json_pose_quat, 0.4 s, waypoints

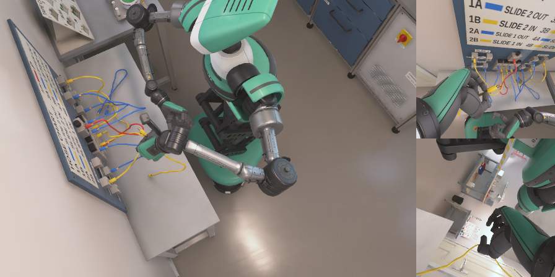R 317 107 983, 37 89 -29, -92 38 0, 14, tips 17 26 106, 17 68 108, 6 44 74, -10 40 66, -22 39 59. L 441 162 1216, -17 -69 -70, -90 -18 39, 0, tips 17 -39 106, 19 -56 108, 6 -45 63, -10 -42 56, -22 -42 51. Base. Camera 428 619 2209, -15 -33 -93, -88 47 -2
{"right": {"position": [0.317, 0.107, 0.983], "rotation": [0.497, -0.447, 0.666, 0.331], "gripper": 0.014, "thumb": [0.017, 0.026, 0.106], "index": [0.017, 0.068, 0.108], "middle": [0.006, 0.044, 0.074], "ring": [-0.010, 0.040, 0.066], "little": [-0.022, 0.039, 0.059]}, "left": {"position": [0.441, 0.162, 1.216], "rotation": [0.359, 0.753, -0.532, 0.143], "gripper": 0.000, "thumb": [0.017, -0.039, 0.106], "index": [0.019, -0.056, 0.108], "middle": [0.006, -0.045, 0.063], "ring": [-0.010, -0.042, 0.056], "little": [-0.022, -0.042, 0.051]}, "base": [0.000, 0.000, 0.000]}

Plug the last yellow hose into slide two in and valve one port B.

{"right": {"position": [0.317, 0.107, 0.982], "thumb": [0.017, 0.027, 0.107], "little": [-0.021, 0.040, 0.059]}, "left": {"position": [0.387, 0.156, 1.316], "rotation": [0.409, 0.717, -0.554, 0.108], "thumb": [0.020, -0.059, 0.091], "index": [0.024, -0.036, 0.092], "ring": [-0.011, -0.042, 0.056], "little": [-0.021, -0.041, 0.052]}}
